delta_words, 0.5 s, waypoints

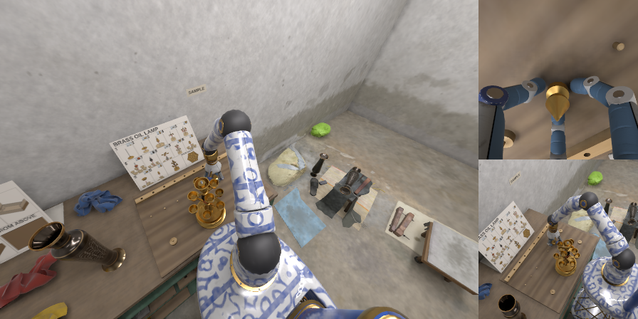R -142 797 561, 1 100 -1, -82 1 58, 36, tips 0 -26 147, 22 13 146, -23 13 147. Base. Camera 826, 0 75 66, 100 0 0

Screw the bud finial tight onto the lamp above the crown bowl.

R down 1 tipaway 0 close 8t500503499i498499499m502499499
